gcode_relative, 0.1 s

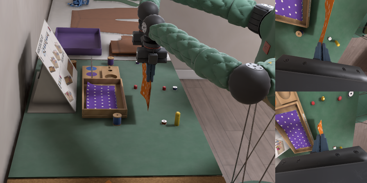R 669 -124 185, 0 0 -100, -99 11 0, 2. L 692 64 184, 0 0 -100, -99 12 0, 2. Camera 1134 1622 891, -22 -88 -43, -97 22 6

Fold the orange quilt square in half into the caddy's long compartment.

T1 G91 G1 X1.1 Y-10.5 Z0.3 A0.0 B0.0 C0.0 S1.0
T2 G91 G1 X0.9 Y-10.4 Z-0.3 A0.0 B0.0 C0.0 S0.8
